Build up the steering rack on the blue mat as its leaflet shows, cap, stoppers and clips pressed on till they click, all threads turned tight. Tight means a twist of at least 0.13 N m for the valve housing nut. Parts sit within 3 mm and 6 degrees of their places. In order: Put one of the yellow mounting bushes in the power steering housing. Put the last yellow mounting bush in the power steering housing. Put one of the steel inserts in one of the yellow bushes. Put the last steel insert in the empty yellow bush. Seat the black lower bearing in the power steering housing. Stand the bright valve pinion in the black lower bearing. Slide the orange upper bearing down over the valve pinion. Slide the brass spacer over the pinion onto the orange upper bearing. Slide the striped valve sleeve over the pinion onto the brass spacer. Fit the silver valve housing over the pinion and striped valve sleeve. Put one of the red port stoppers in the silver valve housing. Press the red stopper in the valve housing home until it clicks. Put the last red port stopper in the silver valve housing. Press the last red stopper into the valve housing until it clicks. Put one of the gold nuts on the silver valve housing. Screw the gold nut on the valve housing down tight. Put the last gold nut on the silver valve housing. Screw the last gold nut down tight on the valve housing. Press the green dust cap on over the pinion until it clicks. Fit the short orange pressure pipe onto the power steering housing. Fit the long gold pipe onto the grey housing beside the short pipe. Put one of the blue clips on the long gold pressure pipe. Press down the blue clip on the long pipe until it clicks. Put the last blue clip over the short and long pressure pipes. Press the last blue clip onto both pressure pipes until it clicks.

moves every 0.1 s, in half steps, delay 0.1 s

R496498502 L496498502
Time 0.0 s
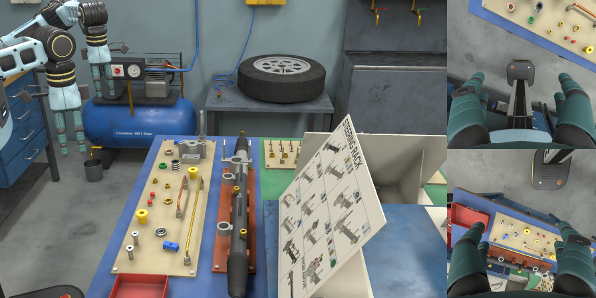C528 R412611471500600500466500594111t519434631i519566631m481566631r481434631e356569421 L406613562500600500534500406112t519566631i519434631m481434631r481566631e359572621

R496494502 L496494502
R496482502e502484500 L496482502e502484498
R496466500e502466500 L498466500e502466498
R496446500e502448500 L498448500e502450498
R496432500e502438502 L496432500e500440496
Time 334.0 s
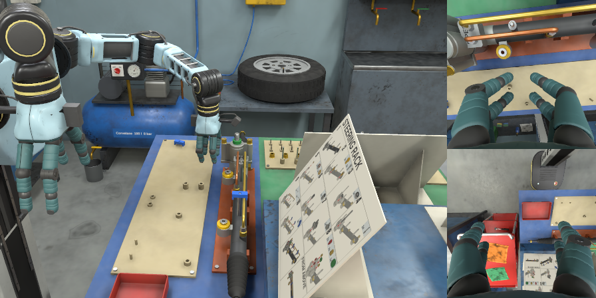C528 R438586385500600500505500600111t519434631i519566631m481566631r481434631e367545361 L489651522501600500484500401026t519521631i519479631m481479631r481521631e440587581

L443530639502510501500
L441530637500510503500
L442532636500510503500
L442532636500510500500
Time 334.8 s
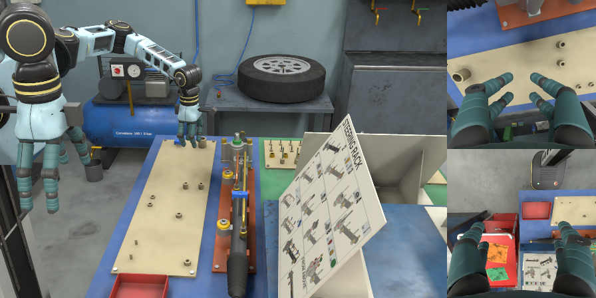C528 R438586386500600500505500600111t519434631i519566631m481566631r481434631e367545361 L473660562501600500474500403026t519521631i519479631m481479631r481521631e409584603

L445540633502510501500
L446540634500510500500
L445540633501510498500
L445544633501508498500
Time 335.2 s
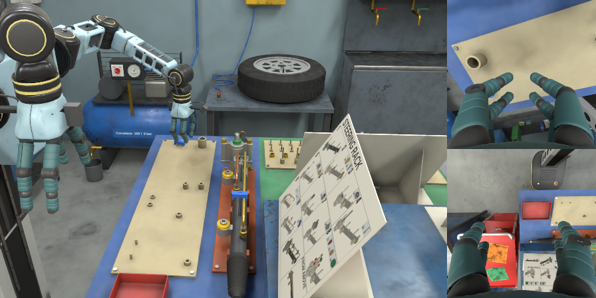C528 R438586386500600500505500600111t519434631i519566631m481566631r481434631e367545361 L465666582500600500469500405026t519521631i519479631m481479631r481521631e397581606

L445546625503508500500
L456544606503508500500
L466540581
L478528549
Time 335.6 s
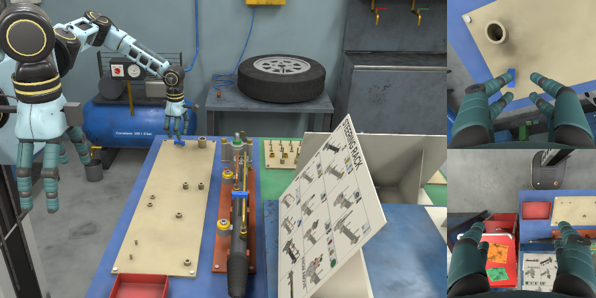C528 R438586386500600500505500600111t519434631i519566631m481566631r481434631e367545361 L456674604500600500463500407026t519521631i519479631m481479631r481521631e391579606

hold
hold
hold
L497498500500500500500
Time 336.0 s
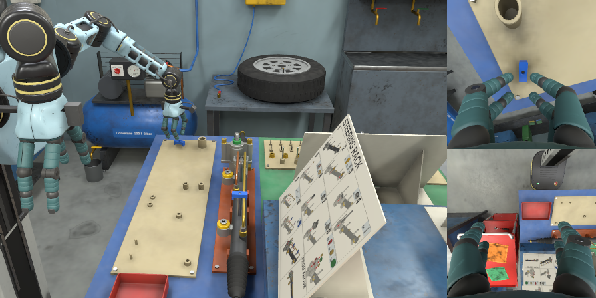C528 R438586386500600500505500600111t519434631i519566631m481566631r481434631e367545361 L454678611500600500462500407026t519521631i519479631m481479631r481521631e391579607

hold
L498498499
L498502499
L497514495500502500500
L495526493
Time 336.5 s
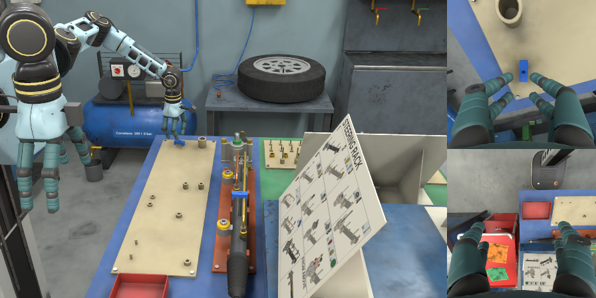C528 R438586386500600500505500600111t519434631i519566631m481566631r481434631e367545361 L454678611500600500462500407026t519521631i519479631m481479631r481521631e391579606

L495532493
L495530496
L498522499
hold
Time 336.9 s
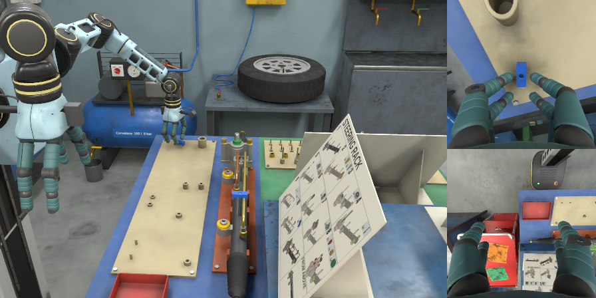C528 R438586386500600500505500600111t519434631i519566631m481566631r481434631e367545361 L454683610500600500461500408026t519521631i519479631m481479631r481521631e393580606

L498504499
hold
hold
hold
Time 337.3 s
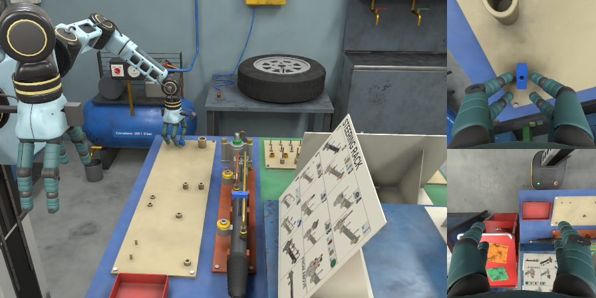C528 R438586386500600500505500600111t519434631i519566631m481566631r481434631e367545361 L454684610500600500461500408026t519521631i519479631m481479631r481521631e394581606

hold
hold
L497498497
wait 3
L498500499t500494500i500505500m500505500r500494500
L498502499t500497500i500502500m500502500r500498500
Lt500494498i500508498m500508498r500492498
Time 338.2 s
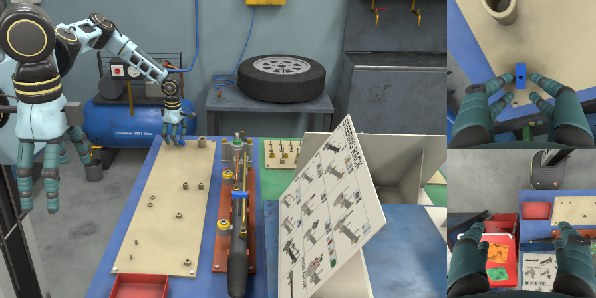C528 R438586386500600500505500600111t519434631i519566631m481566631r481434631e367545361 L454684610500600500461500408024t519520631i519480631m481479631r481521631e394581606

Lt500495500i500505500m500504500r500495500
hold
Lt500502501i500498501m500502501r500497501
Lm500503501r500496501
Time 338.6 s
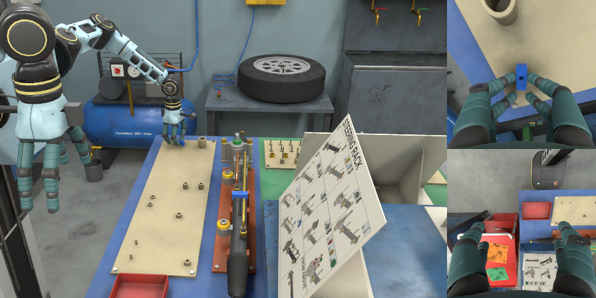C528 R438586386500600500505500600111t519434631i519566631m481566631r481434631e367545361 L454684610500600500461500408014t519514631i519485631m481485630r481514631e394581606

Lm500504500
Lt500496499i500505499m500503499r500497499
Lt500490497i500513496m500509496r500491495
L498496499t500495500i500505500m500501500r500499500
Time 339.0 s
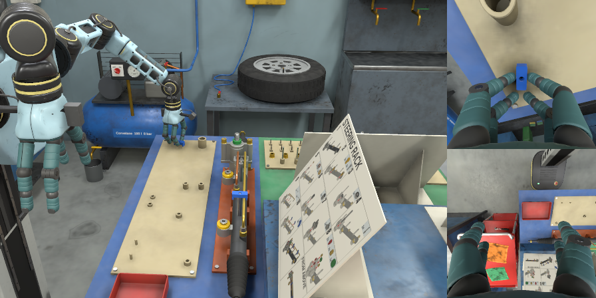C528 R438586386500600500505500600111t519434631i519566631m481566631r481434631e367545361 L454684610500600500461500408017t519516631i519484631m481488631r481511631e394581606

L497492497t500498500i500503499m500502500r500497500
L498472496t500494497i500511495m500507497r500492497
L502448491t500489494i500519491m500515493r500485492
L513418477498498499500t500488494i500519491m500515492r500485492
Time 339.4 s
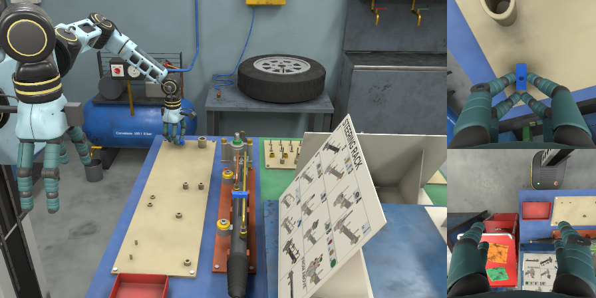C528 R439586386500600500505500600111t519434631i519566631m481566631r481434631e367545361 L454682609500600500461500408012t519514631i519486631m481493629r481505629e394580606

L524398458498496499500t500488495i500519492m500514493r500486493
L537394435500494500500
L548398418500492500500
L556410404500490500500i500519491
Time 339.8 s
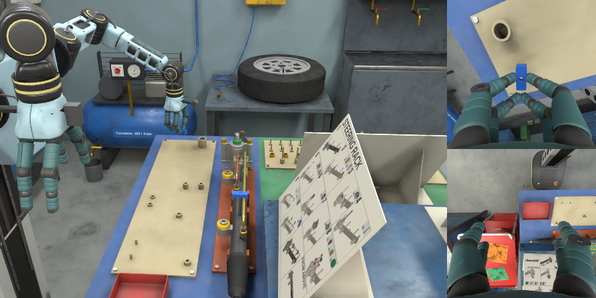C528 R438586386500600500505500600111t519434631i519566631m481566631r481434631e367544361 L458668603501600500463500407011t519513630i519486631m481493629r481504629e390577607

L561420395499488502500
L565430390499488502500
L567440385499488502500
L568448383500486500500e585522484
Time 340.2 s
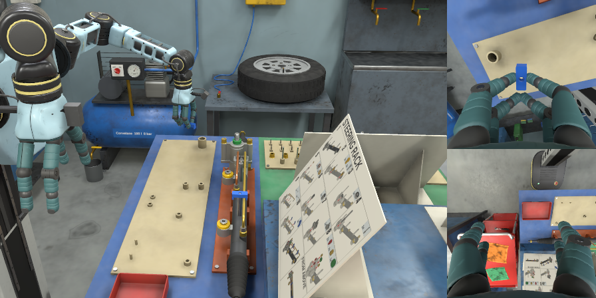C528 R438586386500600500505500600111t519434631i519566631m481566631r481434631e367544361 L467655587500600500469500405011t519513630i519486631m481493629r481504629e395579606

L568454380500486500500e593520477
L569458379500486500500e599512469
L570464377500488500500e604512460
L572468378500488500500
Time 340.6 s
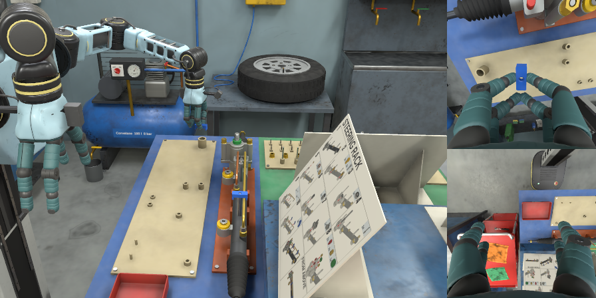C528 R438586386500600500505500600111t519434631i519566631m481566631r481434631e367544361 L479649568500600500476500403011t519513630i519486631m481493629r481504629e409582603

L572472375500486500500
L572478375500486497500
L572482375500486497500
L572488375500486497500
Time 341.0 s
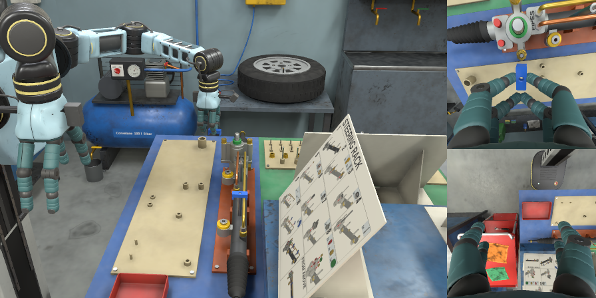C528 R439586386500600500505500600111t519434631i519566631m481566631r481434631e367545361 L490645549499600500483500401011t519513630i519486631m481493629r481504629e426584594

L573494374498486499500
L572502375498488499500
L570512381500488497500
L555522403500490497500
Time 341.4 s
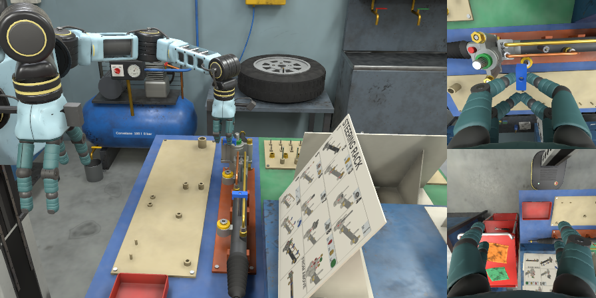C528 R438586386500600500505500600111t519434631i519566631m481566631r481434631e367545361 L501644532499600500490500401011t519513630i519486631m481493629r481504629e441586580

L539530429500492497500
L521526461
hold
hold
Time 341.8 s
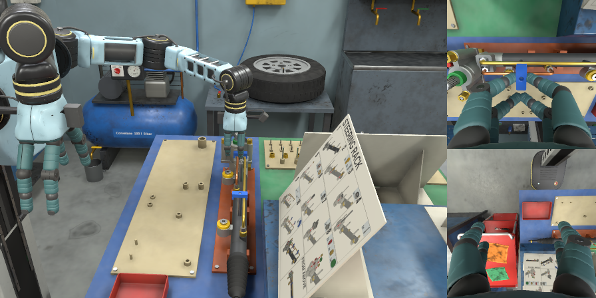C528 R439586385500600500505500600111t519434631i519566631m481566631r481434631e367545361 L509648518499600500495500400011t519513630i519486631m481493629r481504629e449588567

hold
hold
hold
hold
hold
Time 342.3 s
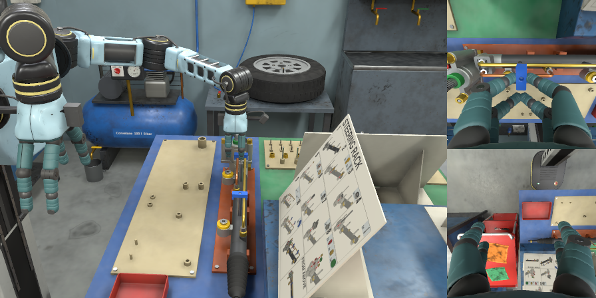C528 R438586385500600500505500600111t519434631i519566631m481566631r481434631e367545361 L509648518500600500495500400011t519513630i519486631m481493629r481504629e449588566

hold
L497500503
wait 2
L499500504
L499500507
L500504510
L499508507
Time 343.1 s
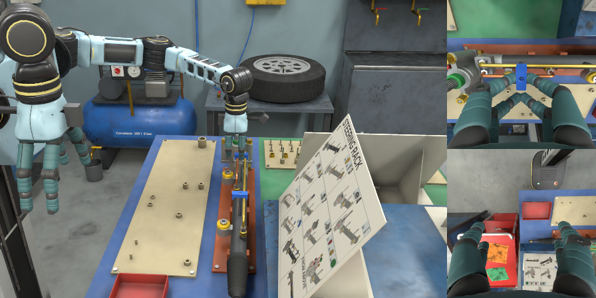C528 R438586385500600500505500600111t519434631i519566631m481566631r481434631e367545361 L509649519500600500495500400011t519513630i519486631m481493629r481504629e449588566

L499512504
L497514503
L499514502
L499514502t500489496i500520490
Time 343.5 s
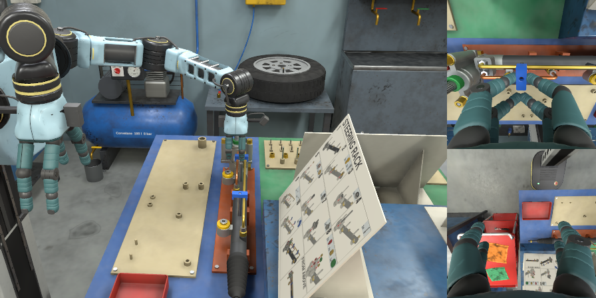C528 R438586385500600500505500600111t519434631i519566631m481566631r481434631e367545361 L509651519500600500495500400011t519513630i519486631m481493629r481504629e449589566

L497514500
L496514502
L496512502
L497508503
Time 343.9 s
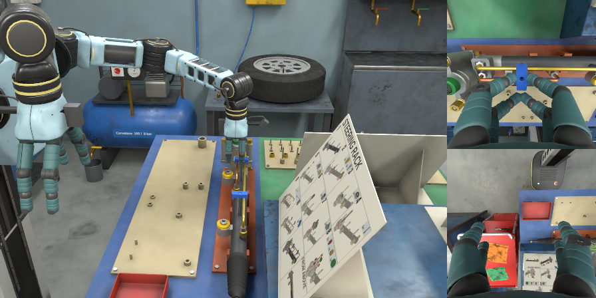C528 R438586385500600500505500600111t519434631i519566631m481566631r481434631e367545361 L509653519500600500495500400010t519513630i519487630m481493629r481504629e449590566

hold
L499502502
hold
hold
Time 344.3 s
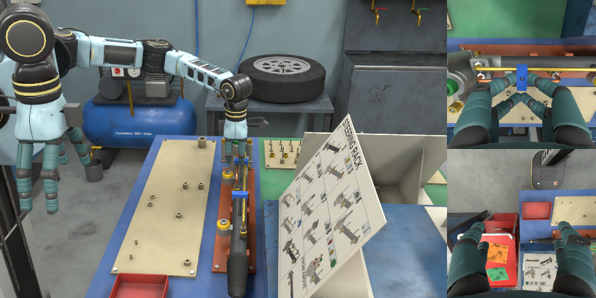C528 R438586385500600500505500600111t519434631i519566631m481566631r481434631e367545361 L509654519500600500495500400010t519514631i519487630m481493629r481504629e448590566

hold
L499498502t500493498i500511496m500508497r500492497
L499496502t500499500i500501500m500501500r500499500
L499492502t500502500i500498500m500498500r500502500
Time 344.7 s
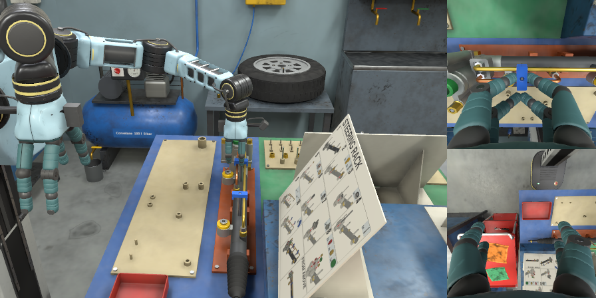C528 R438586385500600500505500600111t519434631i519566631m481566631r481434631e367545361 L509654519500600500495500400011t519514631i519487630m481493629r481505629e449590566

L499486502t500504500i500496500m500496500r500504500
L497478503t500505500i500495500m500493500r500510500
L495474503t500505500i500494500m500492501r500511501
L495478503t500502500i500497500m500492501r500510501
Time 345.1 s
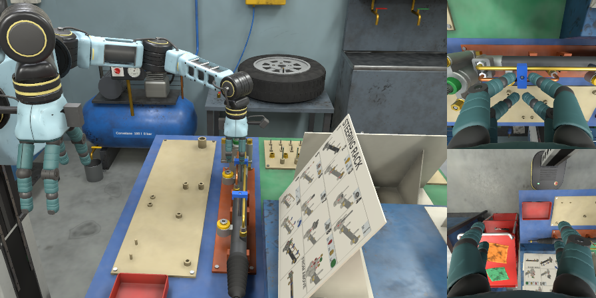C528 R439586385500600500505500600111t519434631i519566631m481566631r481434631e367545361 L509652519500600500495500400018t519518631i519483631m481489629r481509630e449590566

Lm500494501r500506501
Lt500499500m500496501
L497496500
Lr500501500
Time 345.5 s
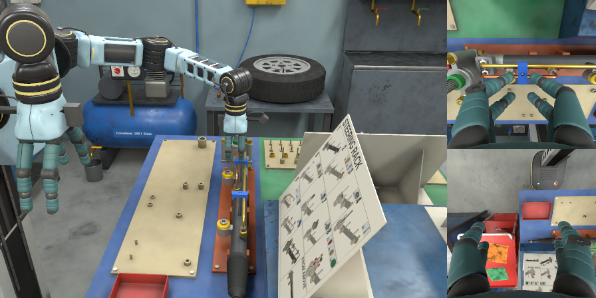C528 R438586385500600500505500600111t519434631i519566631m481566631r481434631e367545361 L509650520500600500495500400024t519520631i519480631m481482630r481518631e448589567

hold
Lt500495500i500504500m500504500r500496500
L497500500
L498500499t500495500m500505500
L498504499t500495500i500504500m500504500r500496500
L497506500t500495500i500504500m500504500r500496500
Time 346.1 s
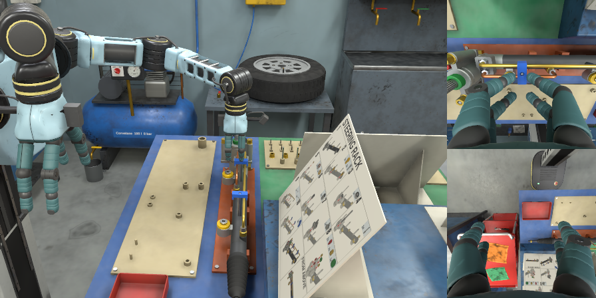C528 R438586385500600500505500600111t519434631i519566631m481566631r481434631e367545361 L509650519500600500495500400016t519515631i519483631m481484631r481516631e449589567

L497514500t500495500i500504500m500504500r500496500
L496520502t500495500i500504500m500504500r500496500
L496524502t500495500i500504500m500504500r500496500
L497524503t500495500i500504500m500504500r500496500
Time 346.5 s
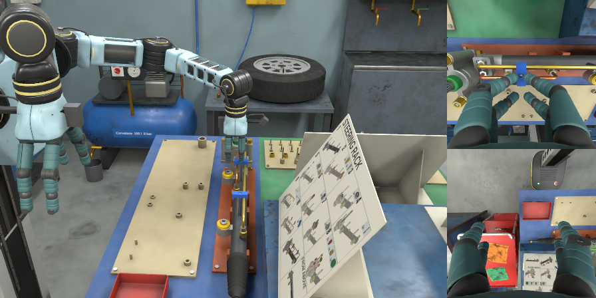C528 R438586385500600500505500600111t519434631i519566631m481566631r481434631e367545361 L509651519500600500495500400006t519510631i519487631m481488631r481512631e449589566

L499526504i500504500m500504500r500496500
L498522506i500505500m500505500r500496500
L499510507m500499500r500496500
L499498507
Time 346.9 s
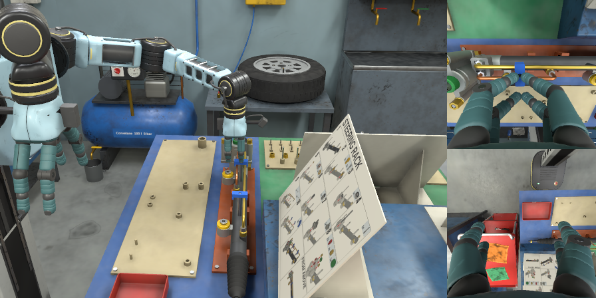C528 R438586385500600500505500600111t519434631i519566631m481566631r481434631e367544361 L509652518502600500495500400002t519506631i519488631m481493631r481507631e449590566

L499490507t500490495i500514493m500514493r500487493
L498484506500498503500t500481489i500527484m500529483r500474483
L496484505t500475483i500535474m500538472r500466473
L497484503m500536473r500467474
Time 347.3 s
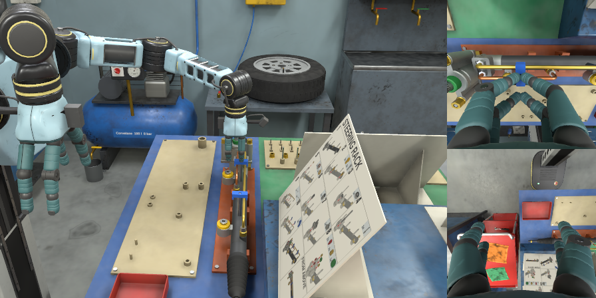C528 R439586385500600500505500600111t519434631i519566631m481566631r481434631e367545361 L509651519500600500495500400000t519506631i519491631m481494631r481504630e449589566

Lm500535474
hold
L496484505
hold
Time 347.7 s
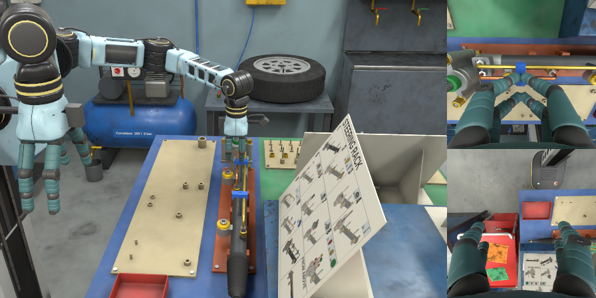C528 R439586385500600500505500600111t519434631i519566631m481566631r481434631e367545361 L509651519499600500495500400000t519506631i519491631m481495630r481504630e449589566

hold
L499504502
L502512501
L500520500
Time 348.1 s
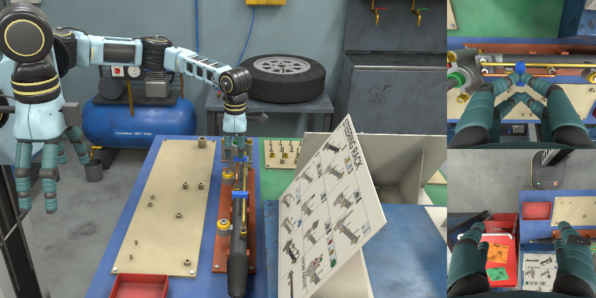C528 R438586385500600500505500600111t519434631i519566631m481566631r481434631e367545361 L509649519500600500496500400000t519505631i519490631m481495630r481504630e448589567

L499530502
L497540503
L499546504t500480488
L499542507t500484492i500542471
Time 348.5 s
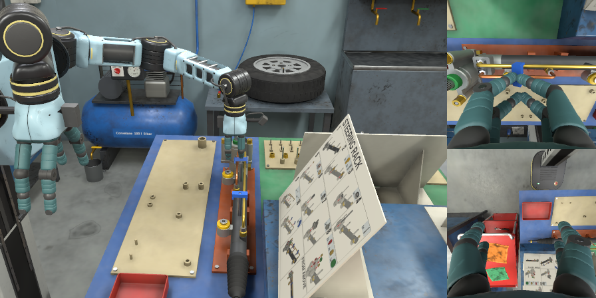C528 R438586385500600500505500600111t519434631i519566631m481566631r481434631e367544361 L509651518502600500495500400000t519498625i519485633m481495630r481504630e449589566

L499534507t500491497i500538475m500532477r500470478
L499518504t500495499i500535479m500529481r500473481
L501492498t500498501i500533481m500527483r500474483
L500480497t500501503i500528485m500522487r500480487
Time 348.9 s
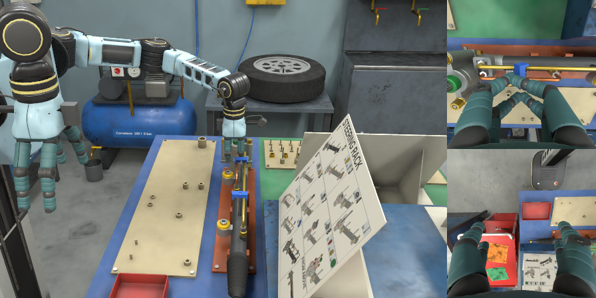C528 R438586386500600500505500600111t519434631i519566631m481566631r481434631e367545361 L509653520502600500496500400000t519491621i519485633m481495630r481504630e448590566

L499476494t500504505i500522490m500517492r500485492
L497478497t500506504i500516493m500511495r500491495
Li500514494m500510496r500491496
Lt500503502i500515493m500512494r500490495
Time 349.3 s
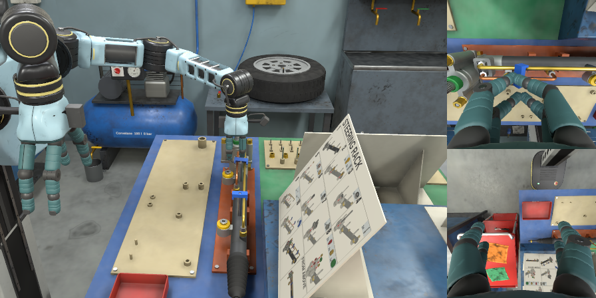C528 R439586385500600500505500600111t519434631i519566631m481566631r481434631e367545361 L510650519500600500496500400000t519495625i519486632m481494631r481505630e449589567

Lt500502502i500516493m500513494r500488494
Lt500501502i500517492m500515493r500487494
Lt500500501i500518491m500516492r500485492
Lt500502502i500515493m500513494r500488494
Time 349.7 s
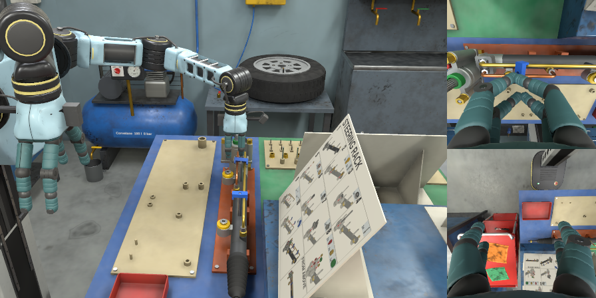C528 R438586385500600500505500600111t519434631i519566631m481566631r481434631e367545361 L509649519500600500495500400000t519495625i519487632m481494631r481505631e449589567

Lt500508504i500507497m500504498r500497498
L496488502500498500500t500511505i500504498m500501499r500500499
L496470502500494500500t500522505i500493499m500489500r500511500
L498458499499482504500t500530504i500481500m500476501r500523501
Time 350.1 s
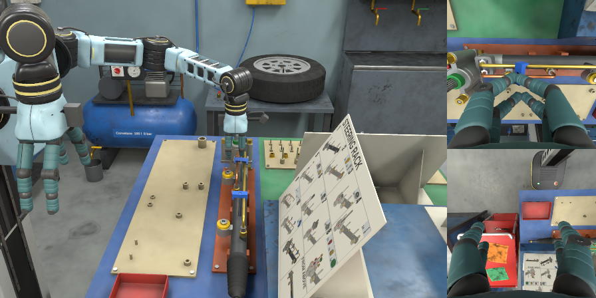C528 R439586385500600500505500600111t519434631i519566631m481566631r481434631e367545361 L509649519500600500496500400000t519497626i519487632m481494631r481506631e449589567

L501454496499462507500t500528500i500477500m500473500r500526500
L501462493498446512500t500518500i500483500m500480500r500520500
L502472491499436514500i500492499
L502482491496430515500r500504500
